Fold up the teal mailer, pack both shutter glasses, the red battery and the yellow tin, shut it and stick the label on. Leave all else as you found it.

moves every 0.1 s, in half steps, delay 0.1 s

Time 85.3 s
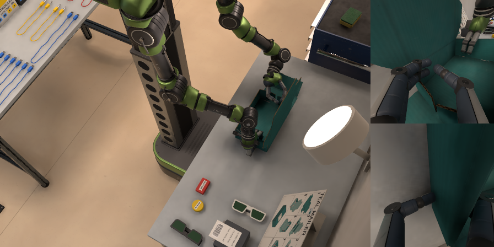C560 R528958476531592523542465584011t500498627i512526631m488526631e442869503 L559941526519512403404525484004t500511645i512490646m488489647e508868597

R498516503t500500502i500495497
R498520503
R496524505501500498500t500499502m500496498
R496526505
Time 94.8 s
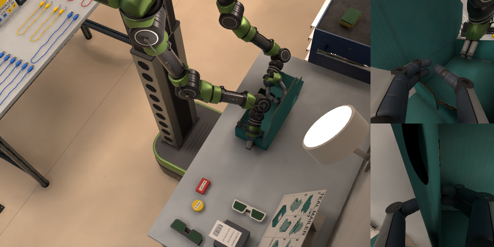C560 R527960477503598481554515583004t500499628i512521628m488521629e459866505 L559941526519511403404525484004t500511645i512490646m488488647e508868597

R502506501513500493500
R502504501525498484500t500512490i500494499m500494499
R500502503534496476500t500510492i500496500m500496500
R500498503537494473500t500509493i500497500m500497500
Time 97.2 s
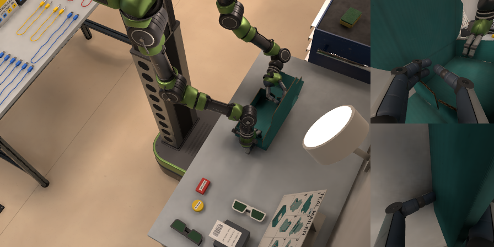C560 R527960478526596513549475584006t500499628i512523630m488523630e444869503 L559941525519512403404525484005t500511645i512490646m488488647e508868597

R503500505500500500500t500504498i500498499m500497499
hold
R503502505t500505497i500497499
Rt500506496
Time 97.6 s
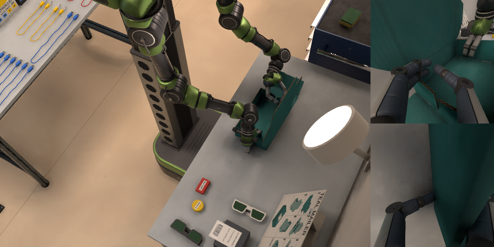C560 R527960478525596512549477584006t500499628i512522630m488522630e444869503 L559941525519512403404525484005t500511645i512490646m488488647e508868597

Rm500497498
R503500505t500507496i500496499m500496498
hold
Rt500508495i500495498m500495498
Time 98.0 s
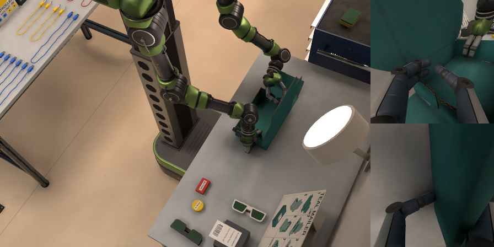C560 R527960478525596512549476584005t500500628i512521630m488521630e444869503 L559941525519512403404525484005t500511645i512490646m488488647e508868597

R502504504501500498500
R502508504502500497500i500495498
R502514504504498495500t500509494m500494498
R502518504505498497500i500494498
R501522506505498497500t500509494m500493498
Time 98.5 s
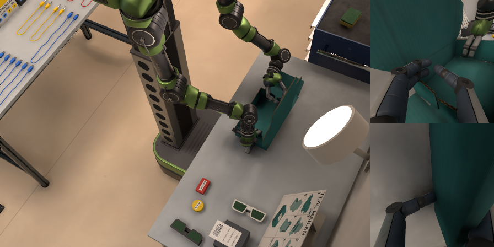C560 R527961478527595514548474584004t500500627i512521629m488521630e444869503 L559941526519511403404525484005t500511645i512490646m488488647e508867596

R499528504505500497500i500492497m500493497
R499530504505500497500
hold
Rt500511494i500492498m500492497
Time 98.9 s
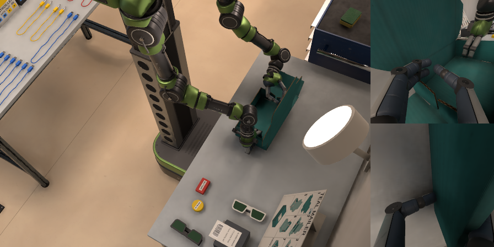C560 R527961478527595514549473583004t500500626i512521628m488521629e445869503 L559941526519511402404525484005t500511645i512490646m488488647e509867596

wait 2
Rt500512493i500491497m500491496
Rt500511494m500492497
Rt500510495i500493498m500493498
Rt500509496
R499530504t500508497i500494499m500494499
hold
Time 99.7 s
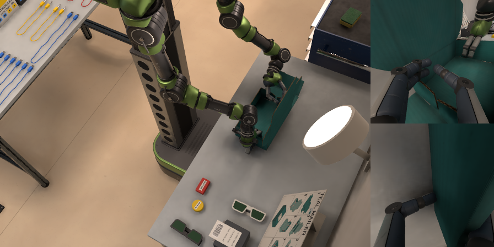C560 R527961478527595514549474583004t500500626i512521628m488521629e445869503 L559941526519511402404525484005t500511645i512490646m488488647e509867596

hold
Ri500495499m500495498
Rt500507498
hold
Rm500495499
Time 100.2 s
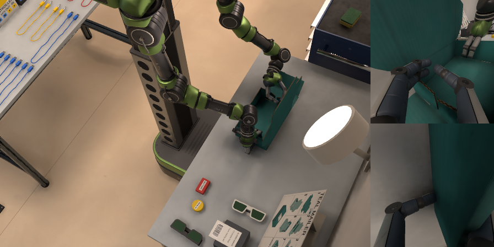C560 R527961478527595514549474583004t500500626i512521629m488521629e445869503 L559941526519511402404525484005t500511645i512490646m488488647e509867596

hold
Rt500505499i500496499m500496499
Rt500504500i500497500m500497500
Rt500503501i500498501m500498500
hold
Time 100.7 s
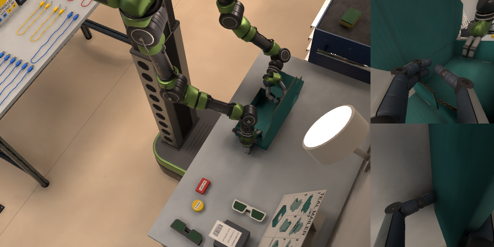C560 R527961478527595514549474583005t500500626i512522629m488521629e445869503 L559941526519511402404525484005t500511645i512490646m488488647e509867596

Ri500498500m500499500
Rt500502502i500498500
hold
Ri500498500
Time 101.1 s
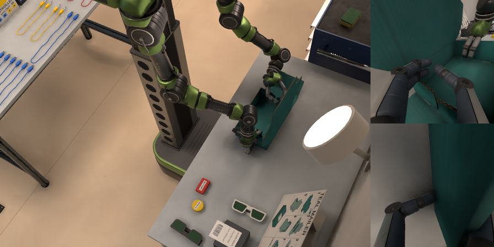C560 R527961478527595514549474583005t500500626i512523630m488522630e445869503 L559941526519511402404525484005t500511645i512490646m488488647e508867596

Rm500499500
hold
hold
hold
